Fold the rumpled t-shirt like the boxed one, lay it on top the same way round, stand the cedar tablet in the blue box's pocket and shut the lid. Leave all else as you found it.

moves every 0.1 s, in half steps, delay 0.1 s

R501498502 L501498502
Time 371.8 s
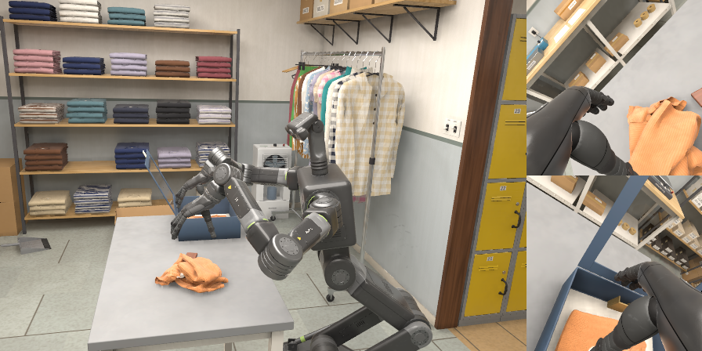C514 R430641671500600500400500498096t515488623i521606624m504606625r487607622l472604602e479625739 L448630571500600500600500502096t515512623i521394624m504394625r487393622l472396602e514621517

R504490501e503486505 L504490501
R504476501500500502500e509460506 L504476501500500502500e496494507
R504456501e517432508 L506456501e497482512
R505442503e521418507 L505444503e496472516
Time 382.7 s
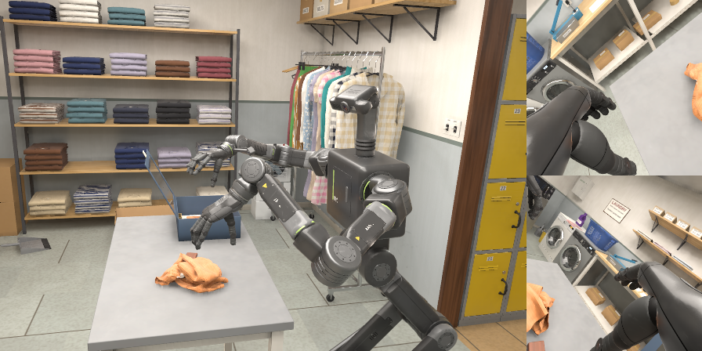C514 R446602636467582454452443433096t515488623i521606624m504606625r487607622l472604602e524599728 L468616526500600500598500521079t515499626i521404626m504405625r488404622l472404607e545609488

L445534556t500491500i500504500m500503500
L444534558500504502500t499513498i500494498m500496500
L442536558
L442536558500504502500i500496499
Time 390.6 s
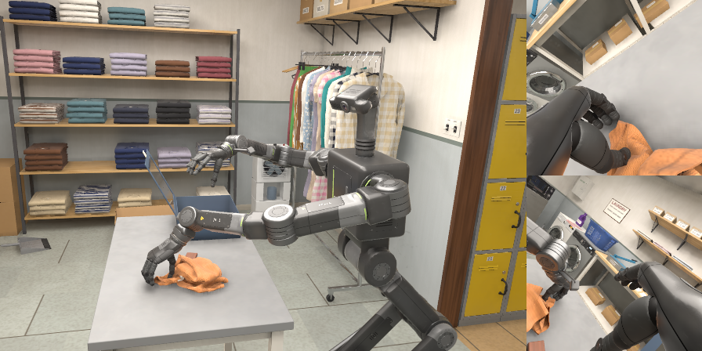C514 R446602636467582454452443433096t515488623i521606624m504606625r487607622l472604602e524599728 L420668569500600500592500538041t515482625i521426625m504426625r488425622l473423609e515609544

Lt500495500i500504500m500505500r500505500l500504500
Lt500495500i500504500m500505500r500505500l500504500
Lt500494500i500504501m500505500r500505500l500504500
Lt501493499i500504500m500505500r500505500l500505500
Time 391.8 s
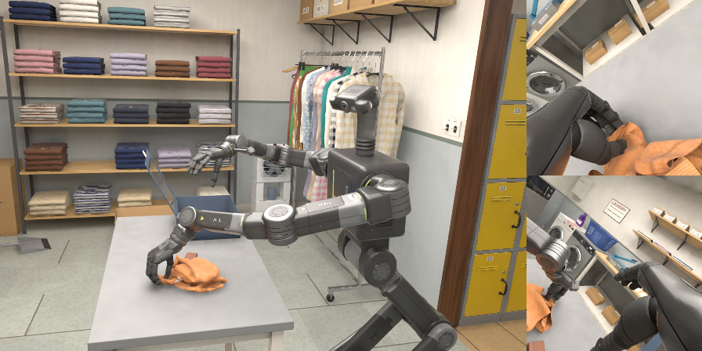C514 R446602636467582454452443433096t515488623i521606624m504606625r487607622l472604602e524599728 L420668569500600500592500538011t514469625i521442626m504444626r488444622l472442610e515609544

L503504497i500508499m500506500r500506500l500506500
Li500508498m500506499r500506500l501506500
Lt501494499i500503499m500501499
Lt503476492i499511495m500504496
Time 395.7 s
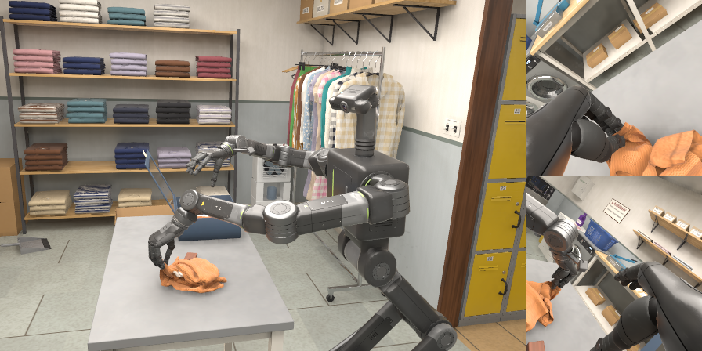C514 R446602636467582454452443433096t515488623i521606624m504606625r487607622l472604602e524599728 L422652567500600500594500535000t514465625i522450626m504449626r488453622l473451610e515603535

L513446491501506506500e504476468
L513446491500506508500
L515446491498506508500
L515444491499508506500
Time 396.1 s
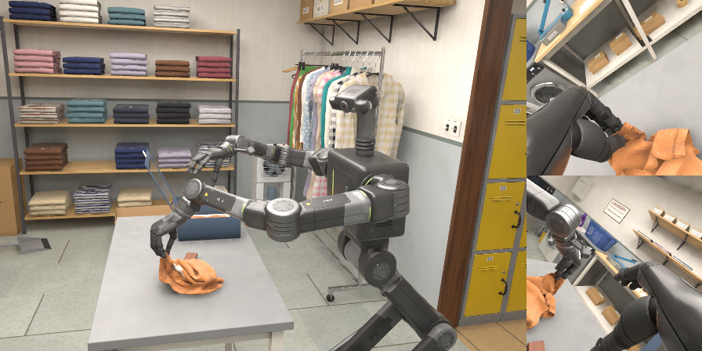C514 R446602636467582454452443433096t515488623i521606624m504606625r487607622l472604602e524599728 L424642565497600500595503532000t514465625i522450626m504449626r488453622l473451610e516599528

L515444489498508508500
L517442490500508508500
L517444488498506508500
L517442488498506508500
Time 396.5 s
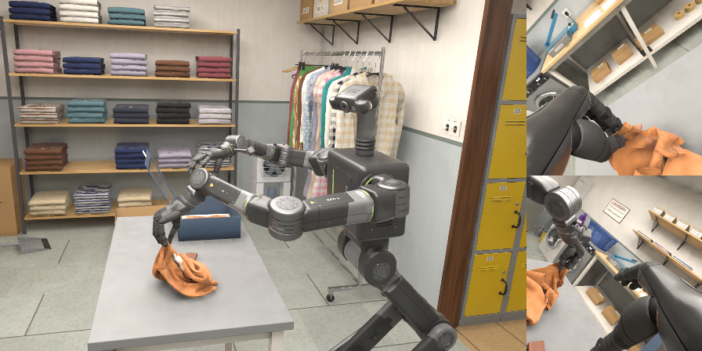C514 R446602636467582454452443433096t515488623i521606624m504606625r487607622l472604602e524599728 L426632563492600499596508527000t514464625i522450626m504449626r488453622l473451610e517596522

L517442490498508508500e511474472
L519444488500508508500
L519442488500508508500
L520442486498506508500
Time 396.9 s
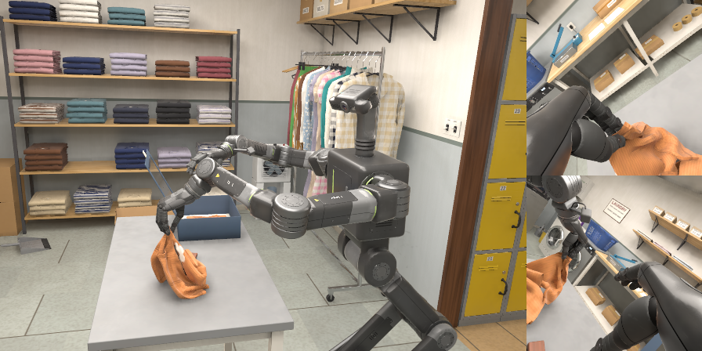C514 R446603636467582454452443433096t515488623i521606624m504606625r487607622l472604602e524599728 L429621562486599498597514522000t514464624i522450626m504449626r488453622l473451610e519591516

L521444489498508508500
L521446489498508508500
L522446487498506508500
L520446486498506508500
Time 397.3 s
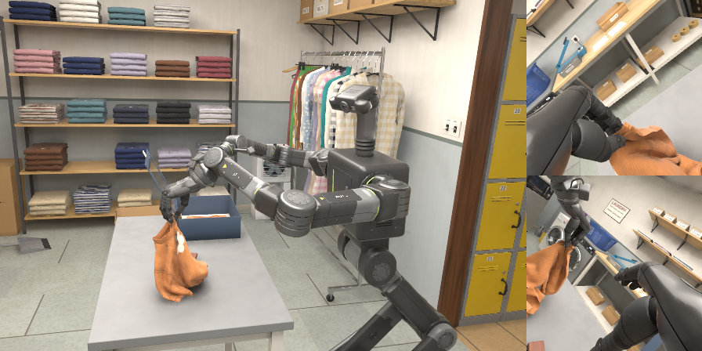C514 R446602636467582454452443433096t515488623i521606624m504606625r487607622l472604602e524599728 L433611559481598498597519517000t514464624i522449626m504449627r488453622l473451610e522588511

L520446486500506508500
L521450489500508508500e514478479
L522452487499506506500
L522452487499506506500
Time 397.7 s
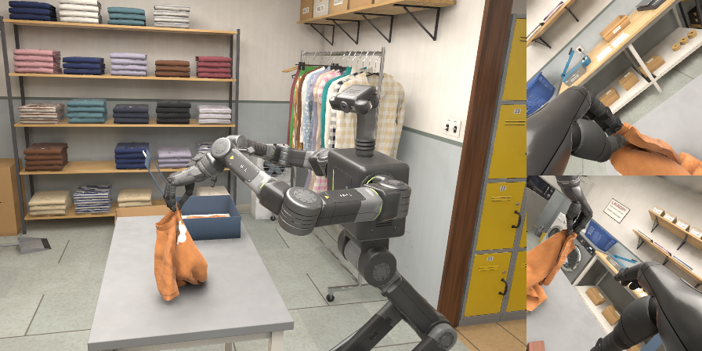C514 R446602636467582454452443433096t515488623i521606624m504606625r487607622l472604602e524599728 L436601557476597498596524513000t514464624i522449626m504449627r488453622l473451610e525585507

L520452486499506506500
L519454488498506508500
L519456488498506508500
L519460488499506506500
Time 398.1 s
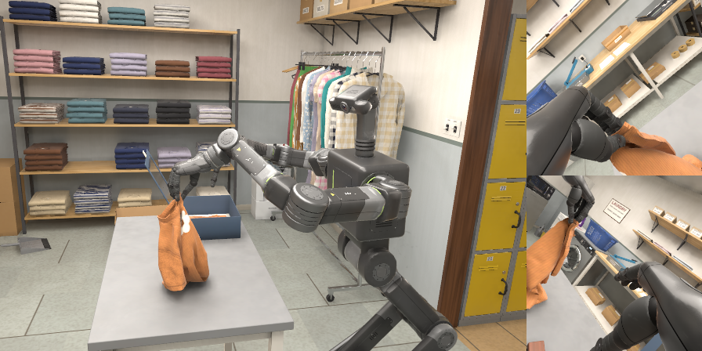C514 R446602636467582454452443433096t515488623i521606624m504606625r487607622l472604602e524599728 L439592555471596498595529509000t514464624i522449626m504449627r488453622l473451610e527581503

L519462488501506506500
L519462488501504506500
L517466490499504504500
L512478495
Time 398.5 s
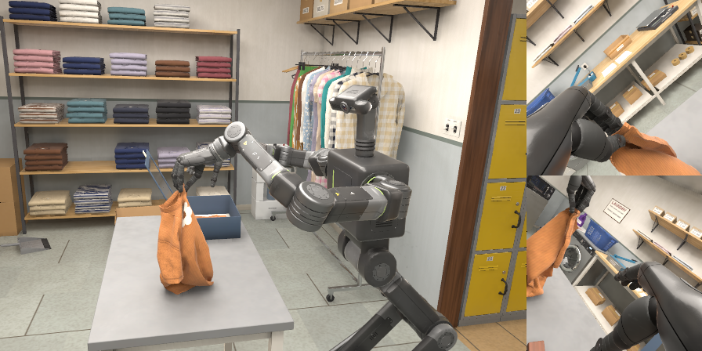C514 R446602636467582454452443433096t515488623i521606624m504606625r487607622l472604602e524599728 L442585553467594499594533505000t515464624i522449626m504449627r488453622l473451610e530580500

hold
hold
L503498497500500502500
hold
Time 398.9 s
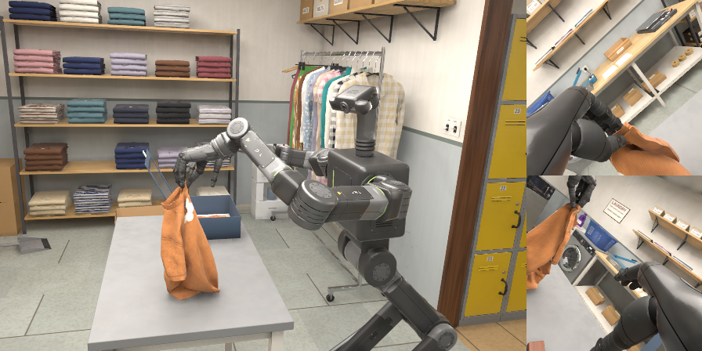C514 R446602636467582454452443433096t515488623i521606624m504606625r487607622l472604602e524599728 L443583553467594499594533504000t515464624i522449626m504449627r488453622l473451610e530578500

hold
hold
hold
hold
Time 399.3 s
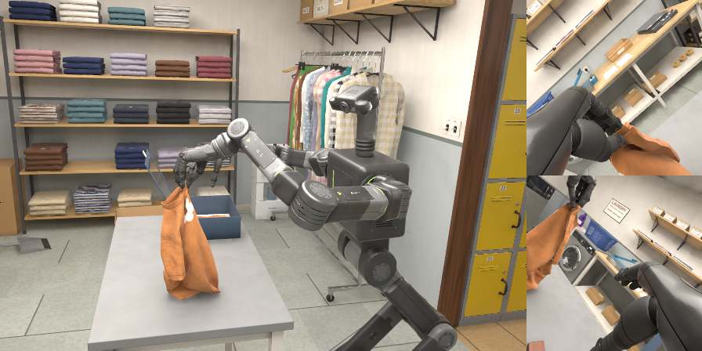C514 R446602636467582454452443433096t515488623i521606624m504606625r487607622l472604602e524599728 L443583552466594499594534504000t515464624i522449626m504449627r488453622l473451610e531579499

hold
hold
hold
hold
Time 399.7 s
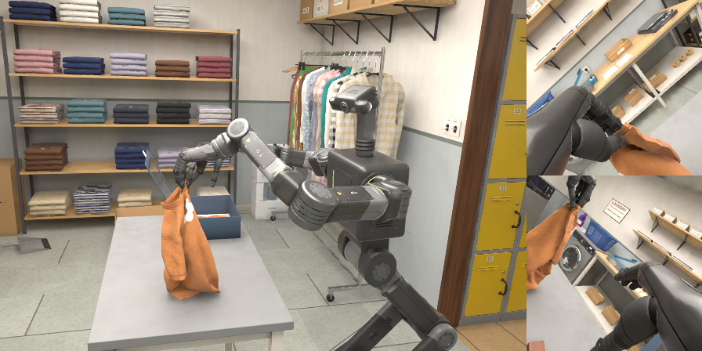C514 R446602636467582454452443433096t515488623i521606624m504606625r487607622l472604602e524599728 L443583552466594499594534504000t515464624i522449626m504449627r488453622l473451610e531579499

hold
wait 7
R505490497498500501500 L504484499501500502500
R505484495497500503500 L506470499501502504500
R507478496495502503500 L508458500501502506500e507478498
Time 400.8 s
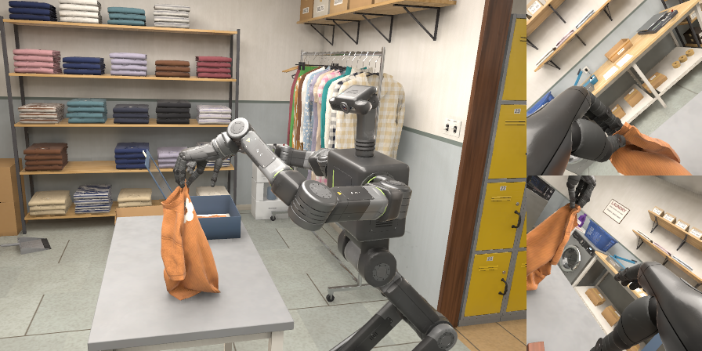C514 R446602636466582453452442434096t515488623i521606624m504606625r487607622l472604602e524599728 L443582553465594499594535504000t515464624i522449626m504449627r488453622l473451610e531579499

R507478496495502505500 L510456500501502506500
R507476496495502505500 L511452499500502508500
R508476494495502505500 L510450500500504508500
R508472494495502505500 L508446500500504508500
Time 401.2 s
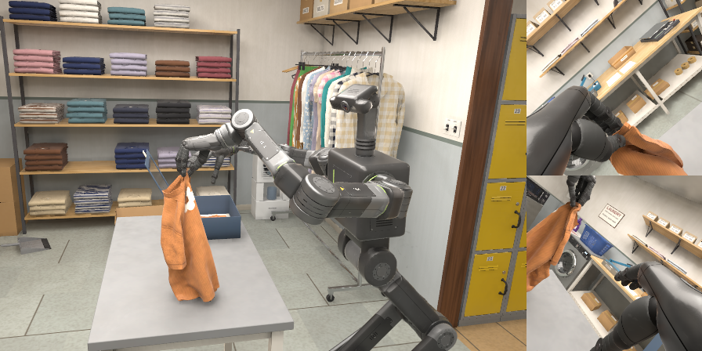C514 R447598635464579451453439436096t515488623i521606624m504606625r487607622l472604602e525598729 L444573553461592500592539502000t515464624i522449626m504449627r488453622l473451610e532575499

R508472494495502505500 L508446500500504508500
R508470494493500504500 L511444499500504508500
R510470494492500506500 L513442499500504510500
R510470494492502506500 L512442501500502510500
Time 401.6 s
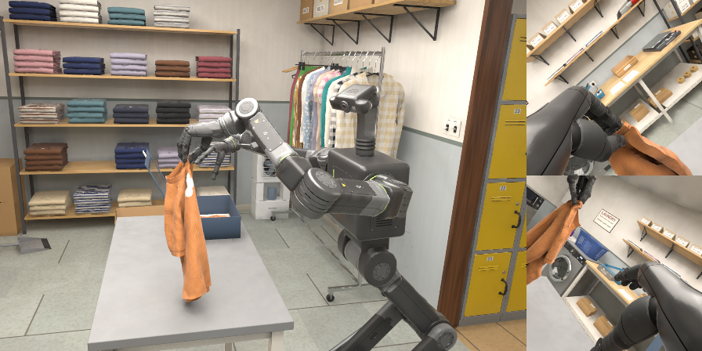C514 R447593634461576448454435439096t515488623i521606624m504606625r487607622l472604602e525598729 L445563553456590501590544500000t515464624i522449626m504449627r488453622l473451610e532571500

R510472494494502507500 L510442500500502510500
R508470494494502507500 L510444500500504508500
R508472494493502504500 L509446498502504509500
R508472494493502504500 L511446499502504509500
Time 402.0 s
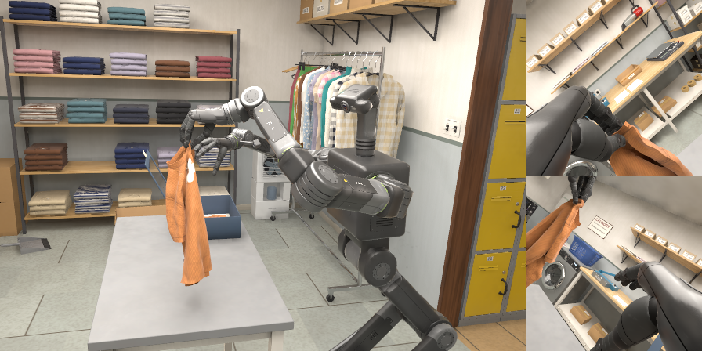C514 R449587633457572445456431443096t515488623i521606624m504606625r487607622l472604602e526597730 L447553553451587501587549498000t515464624i522449626m504449627r488453622l473451610e533567501

R508472494495502505500 L511448499500502508500e505476505
R508474494495502505500 L510450500500502508500e507476504
R508476494495502505500 L510452500500502508500
R507480496495500505500 L508460500501504506500
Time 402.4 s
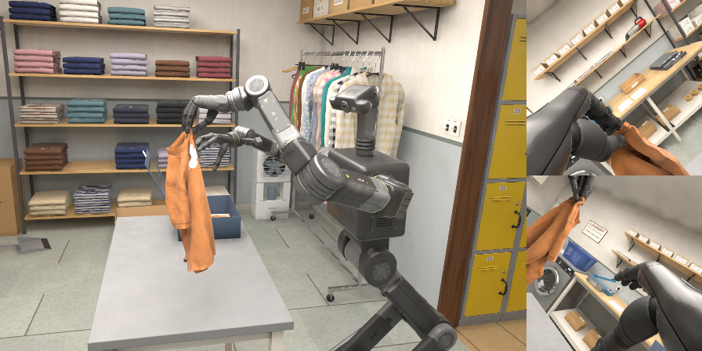C514 R449583633454568443457427447096t515488623i521606624m504606625r487607622l472604602e526597730 L448543554446584503584554497000t515464624i522449626m504449627r488453622l473451610e534563501

R505480495495500503500 L509464498501504506500
R505486495498500501500 L507476498
hold
hold
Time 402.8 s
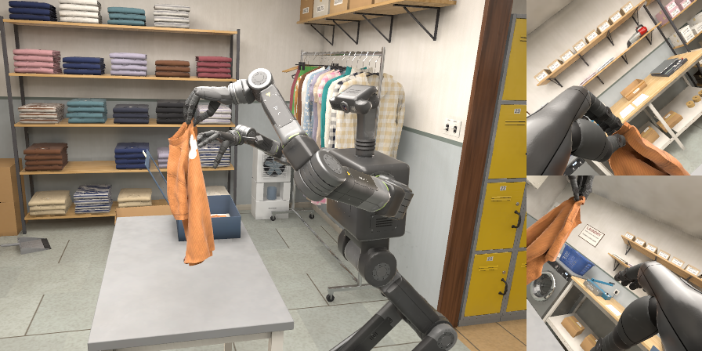C514 R450580632453566442458425449096t515488623i521606624m504606625r487607622l472604602e526597730 L448537554444583504582556495000t515464624i522449626m504449627r488453622l473451610e534561502

R502498499
hold
hold
hold
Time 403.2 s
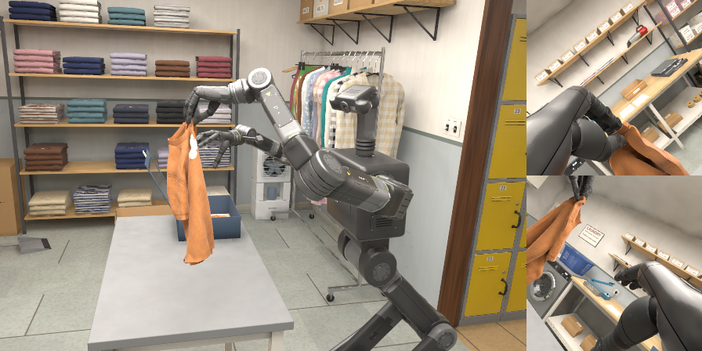C514 R450580632453566442459425448096t515488623i521606624m504606625r487607622l472604602e526597729 L448537554444583504582556495000t515464624i522449626m504449627r488453622l473451610e534561502

L505498497
R505496497
hold
hold
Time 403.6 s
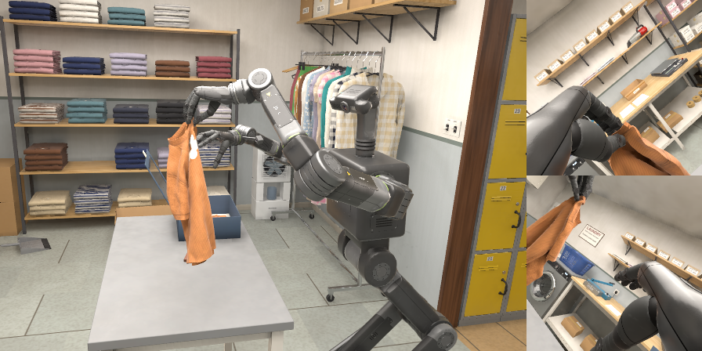C514 R450580632453566442458425448096t515488623i521606624m504606625r487607622l472604602e526597729 L448537554444583504582556496000t515464624i522449626m504449627r488453622l473451610e534561502

hold
hold
hold
hold
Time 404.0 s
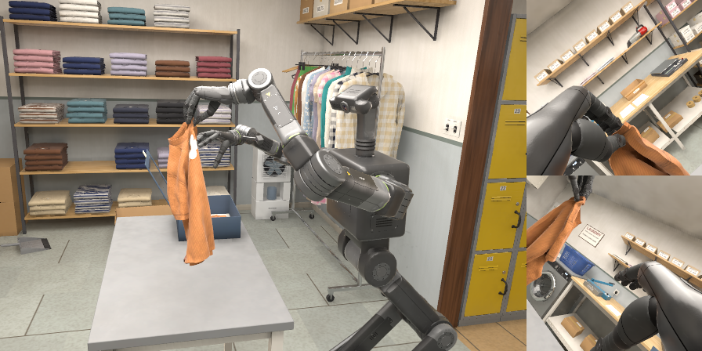C514 R450580632453566442459425448096t515488623i521606624m504606625r487607622l472604602e526597729 L448537554444583504582556496000t515464624i522449626m504449627r488453622l473451610e534561502

hold
hold
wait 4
Rm500499500
Ri498500500m500485500r500492501l500499501
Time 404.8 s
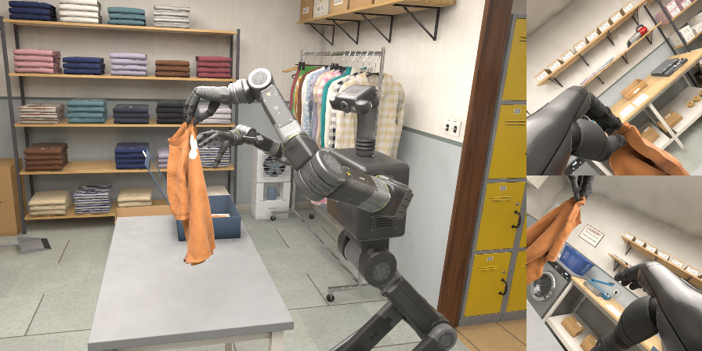C514 R450580632453566442459425448096t515488623i521606624m504606625r487607622l472604602e525597729 L448537554444583504582556496000t515464624i522449626m504449627r488453622l473451610e534561502

Ri496500500m500453485r500462496l502480507
Ri495500500m501445465r502437471l505448498
Rm502459453r502447450l507438471
Ri498500500m502483465r502474452l505459452
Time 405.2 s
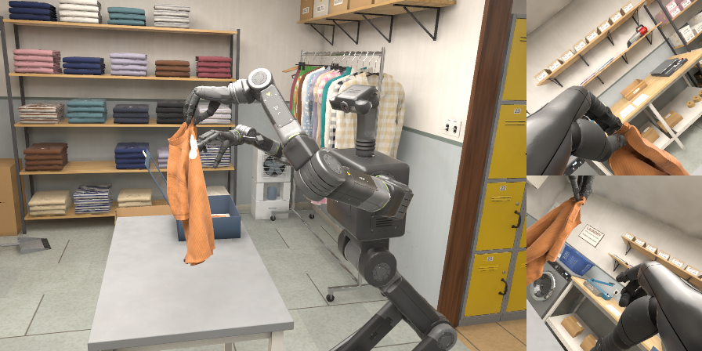C514 R450580632453566442459425448076t515488623i517605624m505553601r488552606l475565607e526597729 L448537554444583504582556496000t515464624i522449626m504449627r488453622l473451610e534561502

Rm501495483r501496473
Rl500500483
Rr500500497
R503502495498502500500t500505501i500495501m500500499r500500499l501501498
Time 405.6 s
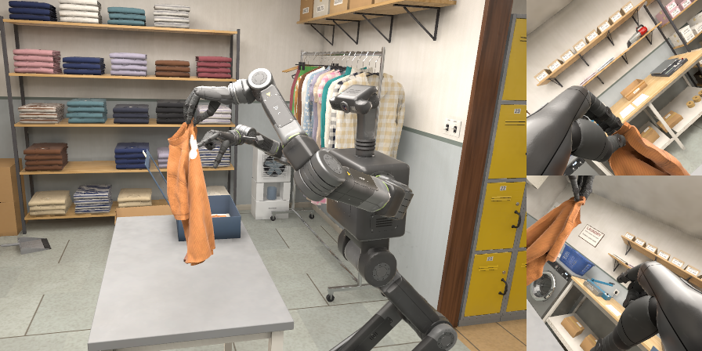C514 R450580632453566442459425448072t515488623i515605624m506543575r490540567l478538561e526597729 L448537554444583504582556496000t515464624i522449626m504449627r488453622l473451610e534561502

R504508491493504494500t500511501i500489501 L502496500
R506514485488504491500t500512501i500488501 L501494504
R504514483486506488500t500513500i500487500 L498494508
R505516481486506488500t500512500i500487500 L498494508
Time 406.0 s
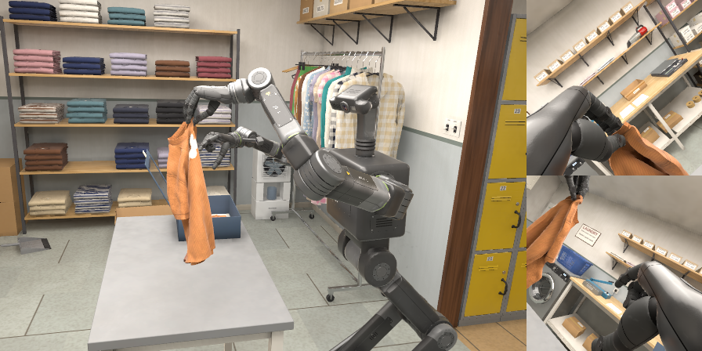C514 R450582630454565439454424453054t515499624i516593625m506544574r490540566l479539560e526597730 L448537555444583504582556495000t515464624i522449626m504449627r488453622l473451610e534561503

R507516481484506488500t500513500i500487500 L498494508
R507518481485506486500t500513500i500487500 L500492508
R507518479483506485500t500512500i500490500 L500494510
R505520479483508485500i500495500 L498494510
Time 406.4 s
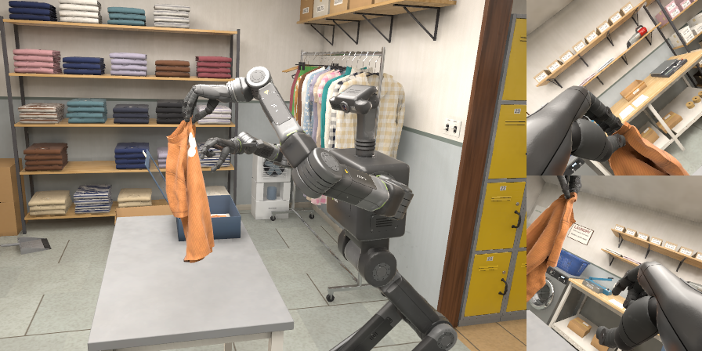C514 R451585627457563435446425463030t515515624i516577625m506544574r490540566l479539560e525600729 L447536557444583504582556495000t515464624i522449626m504449627r488453622l473451610e533560504

R506522477483508485500t500502500i500497500 L498494508
R506522477483508485500t500502500 L498492508
R506522475482508483500t500503499i500495499r500500499l500500499e490538483 L500492510498500501500
R506524475482508483500t501516496i501483496m500500497r500500497l500500498 L497492512
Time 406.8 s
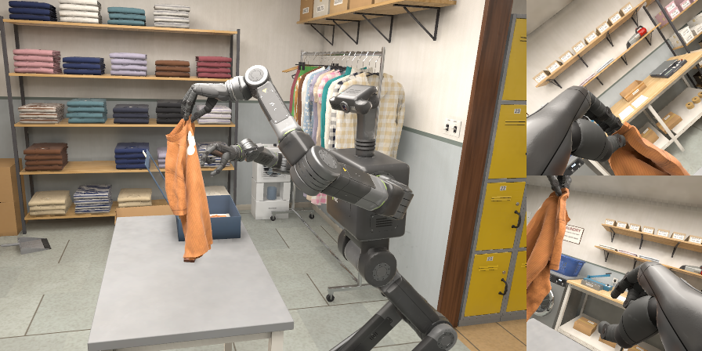C514 R451590622460559430437427475023t515520624i516572625m506543574r490540566l479539560e523606726 L446536559444583504583556496000t515464624i522449626m504449627r488453622l473451610e532559506

R506522475480508483500t500504500i500497500m500501500r500500499l500500499 L498492510
R506524475480508483500t499497501i499505501m500500501r500500501l500500501 L498494510
R506526475480508483500t499492502l500500501 L497492512
R506526475480508483500 L497492512
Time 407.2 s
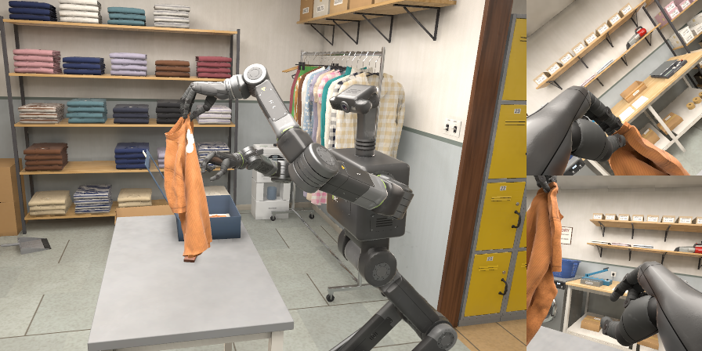C514 R452595618463553424427432488016t515525624i515569625m506544574r490540566l479539559e521615722 L445535561444582503582557495000t515464624i522449626m504449627r488453622l473451610e531558509

R506524475480508483500 L497492512
R508524475480508483500 L497494512
R509526473480508483500 L497492512
R507526473480510483500 L497492512
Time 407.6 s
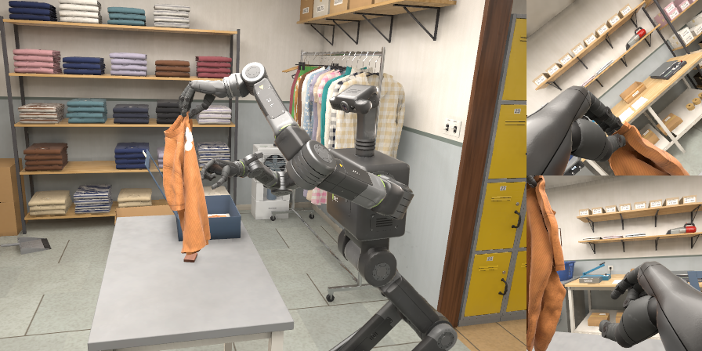C514 R453600613464547419420441501020t515522624i515571625m506544574r490540566l479539560e521627715 L443534564443582503582557495000t515464624i522449626m504449627r488453622l473451610e530557511

R507526473480510483500 L497492512
R507526473480510483500 L497494512
R506526475480508483500 L497494512
R506526475482508483500 L498492510
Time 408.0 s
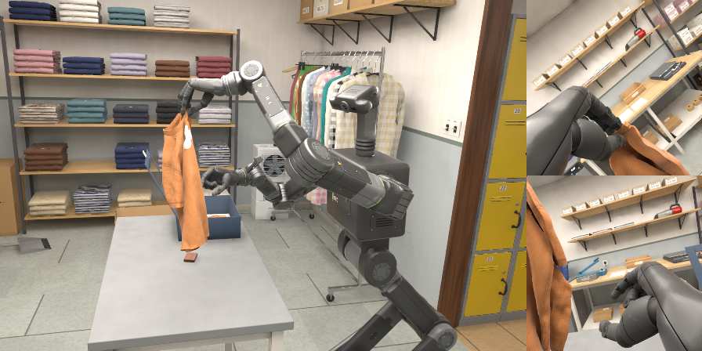C514 R454605608464539415414451514021t515522624i515571625m506544574r490540566l479539560e522639706 L442533566444582503582557495000t515464624i522449626m504449627r488453622l473451610e529556514

R506526475482508483500 L497492512
R506524475482508483500 L497492512
R508524475480508483500e518542451 L497494512
R508524475482508483500 L498492510
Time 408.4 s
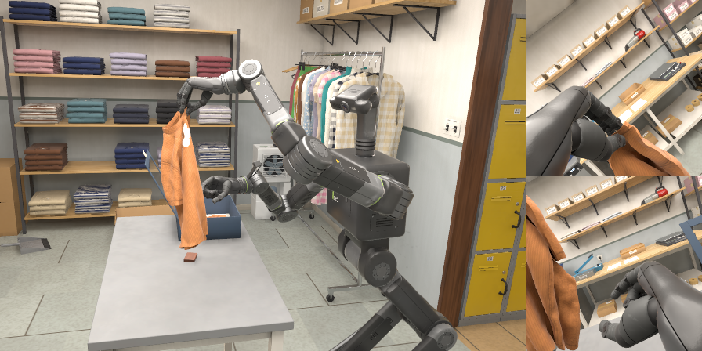C514 R455610603464532413410464524021t515522624i515571625m506544574r490540566l479539560e525649696 L441532569444582503582557495000t515464624i522449626m504449627r488453622l473451610e528555517

R508524475481508485500 L498492510
R506522477483508485500 L498492510
R506522477483508485500 L498494510500498500500
R505520479483506485500 L498494510
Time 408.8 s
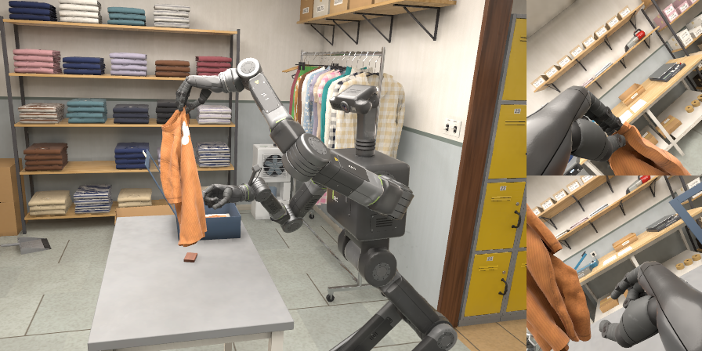C514 R455614599462525411408477532021t515522624i515571625m506544574r490540566l479539560e530657686 L440531571444582503582557495000t515464624i522449626m504449627r488453622l473451610e527554519

R505520479483506485500 L498494510
R505520481485506486500 L498494510
R507518481486506488500 L498494510
R507516481486506488500 L498494508
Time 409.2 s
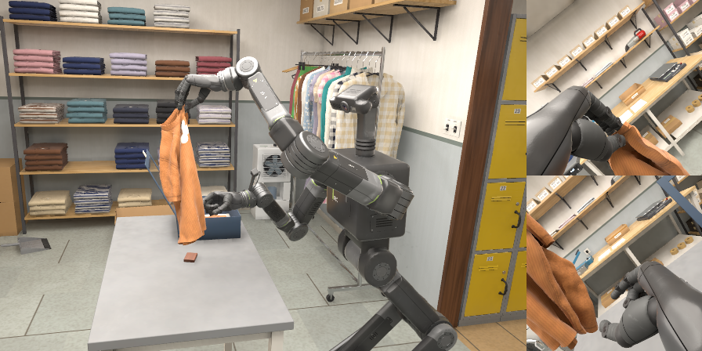C514 R456618595461519410408490538021t515522624i515571625m506544574r490540566l479539560e534662677 L439530573444583503582556496000t515464624i522449626m504449627r488453622l473451610e526553522

R506516483486506488500 L500494508
R505512487490504491500 L501494506
R503506495495502495500
hold
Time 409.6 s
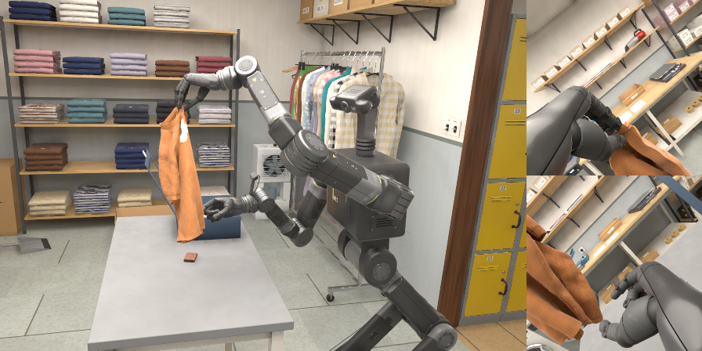C514 R457621592459515410409499541021t515522624i515571625m506544574r490540566l479539560e539665670 L438530574444583503582556496000t515464624i522449626m504449627r488453622l473451610e526552524

hold
L504498501
R502498499
hold
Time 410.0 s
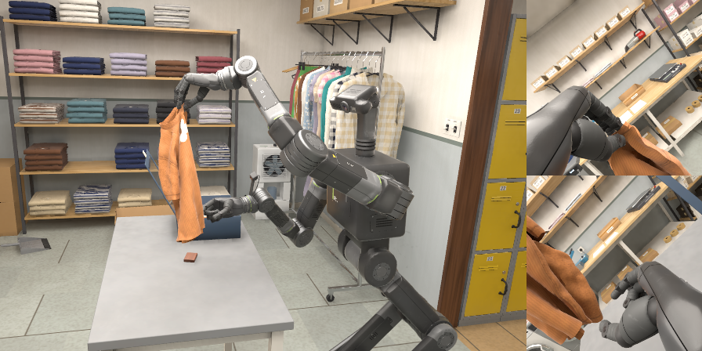C514 R456621592459515410409500541021t515522624i515571625m506544574r490540566l479539560e539665670 L438530574444583503582556496000t515464624i522449626m504449627r488453622l473451610e526552524

hold
L504496501
hold
hold
hold
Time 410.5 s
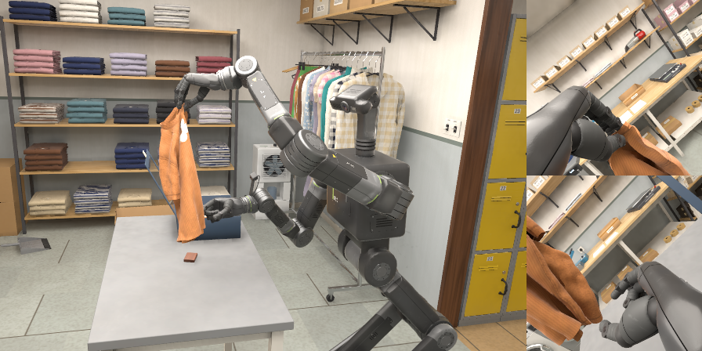C514 R456621592459515410409500541021t515522624i515571625m506544574r490540566l479539560e539665670 L438530574444583503582556496000t515464624i522449626m504449627r488453622l473451610e526552524

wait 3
L502498500
R501498496t500505500i500496500
R498500491
R496502483498500501500e496500491
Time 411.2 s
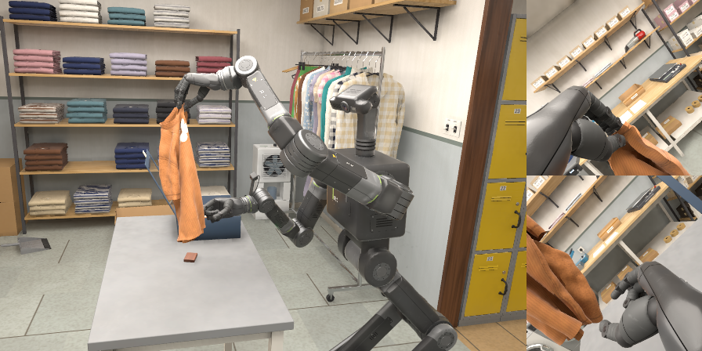C514 R456621592459515410409500541019t515523624i515571625m506543574r490540566l479539560e539665670 L438530575444583503582556496000t515464624i522449626m504449627r488453622l473451610e526552524

R495504478t501505499i501496499e493498494
R496504476498500501500t502516496i502485496m500500497r500501498l500500498e489498495
R496504476498500501500t500502500i500499500m500501500r500501500l501500500e487496495
R494506476498500501500t501510497i501491498m500500499r500500498l501500499e487496493
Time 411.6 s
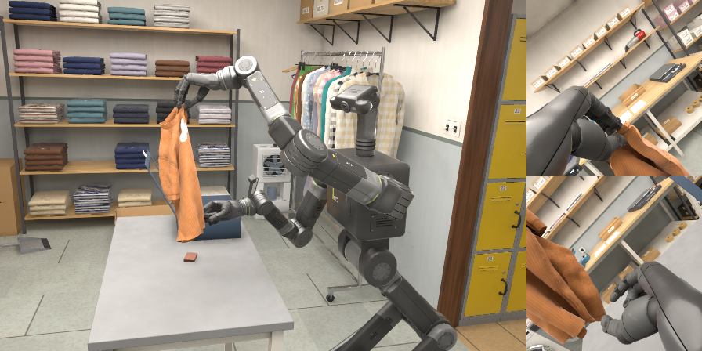C514 R455622588459514410409500542007t516532623i516563624m506543574r490540566l478539559e538665668 L438530575444583503582556496000t515464624i522449626m504449627r488453622l473451610e526552524

R492504475498500501500t499491502i498507502m500500502r500500501l500500501e488496491
R492504473496500501500e486496488
R491504471e484496488
R491504471498500501500e484494488
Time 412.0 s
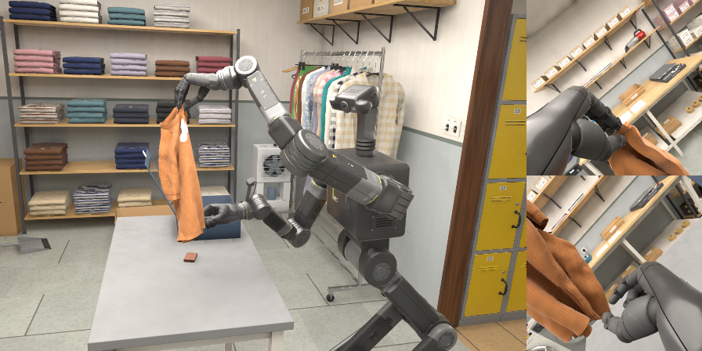C514 R453624583459511410409500541008t515531624i515564625m506544574r490541566l478539559e535664666 L438530575444583503582556496000t515464624i522449626m504449627r488453622l473451610e526552524

R490502473e483492487
R490502473e483492487
R490500473e479490486
R490502473e478490488
